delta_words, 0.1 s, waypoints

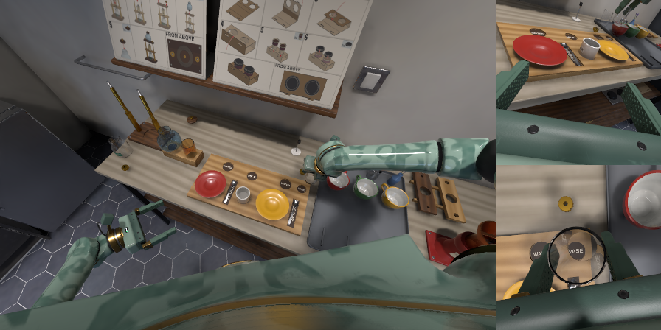R 246 592 378, 9 92 38, 97 -1 -23, 52. L -269 604 211, 81 19 56, 58 -12 -81, 110. Base. Camera 723, 0 82 57, 100 0 0

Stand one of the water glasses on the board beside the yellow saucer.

R left 88 down 34 away 14 ccw 15 close 8 L right 0 B500500500
